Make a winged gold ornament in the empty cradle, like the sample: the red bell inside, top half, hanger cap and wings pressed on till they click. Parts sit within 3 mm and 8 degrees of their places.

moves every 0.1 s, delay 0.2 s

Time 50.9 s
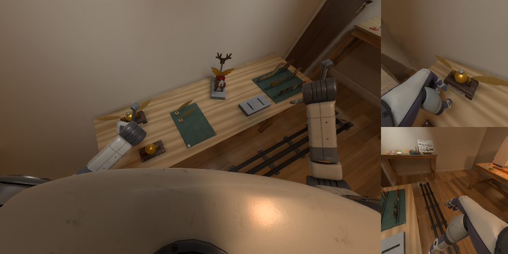C562 R631615338513587547596500473096t515488623i521606624m504606625r487607622l472604602e608614250 L426648329507588548599500486012t515473624i515434625m506456574r490460566l479461560e394617240 E503562

hold
hold
hold
L506501499499507500500
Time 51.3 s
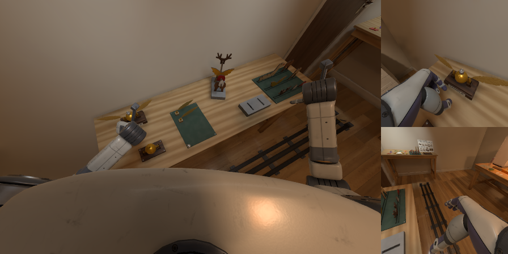C562 R631615338513587547596500473096t515488623i521606624m504606625r487607622l472604602e609614250 L426648329507588548599500486012t515473624i515434625m506456574r490460566l479461560e395617240 E503562

L512502497498515501500
L517502496496524501500
L520502497496529502500e474478500
L521502497496532502500e472474504
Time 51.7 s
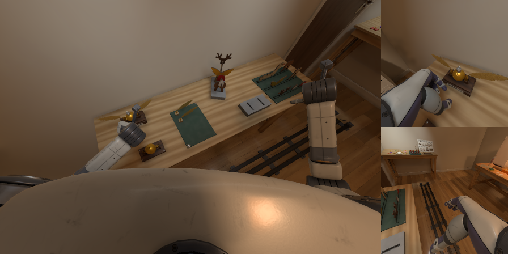C562 R631615338513587547596500473096t515488623i521606624m504606625r487607622l472604602e608614250 L428648328511588545597500477012t515473624i515434625m506456574r490460566l479461560e392615239 E503562

L521502497496533502500e473473506
L520501497496533503500e476473508
L520500498496533504500
L520501498496533504500
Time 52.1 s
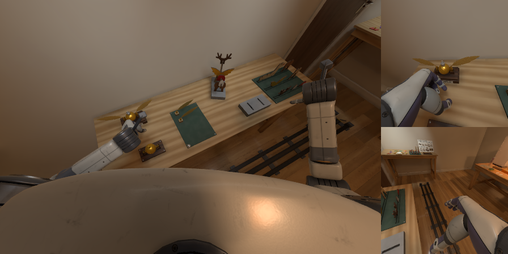C562 R631615338513587547596500473096t515488623i521606624m504606625r487607622l472604602e609614250 L437649327525591532578500438012t515473624i515434625m506456574r490460566l479461560e382606240 E503562

L519501498497533504500
L518501498498534504500
L518500498499534504500
L519500498499533505500
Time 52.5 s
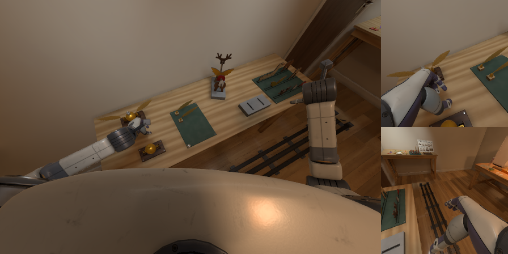C562 R631615338513587547596500473096t515488623i521606624m504606625r487607622l472604602e608614250 L446650325530594513541500409012t515473624i515434625m506456574r490460566l479461560e375596245 E503562

L519500498500533505500
L518501498501533505500
L518501497501533505500
L518500497501533505500
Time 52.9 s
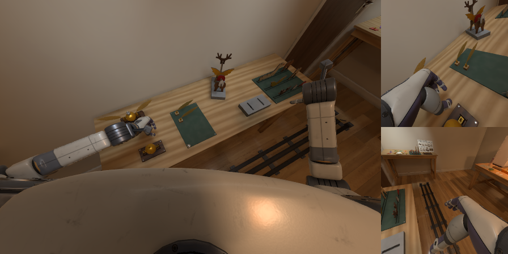C562 R631615338513587547596500473096t515488623i521606624m504606625r487607622l472604602e609614250 L454650323526597498495500400012t515473624i515434625m506456574r490460566l479461560e372590253 E503562

L518500497502534504500
L518501497503533504500
L518501497503533504500
L517501496504533503500
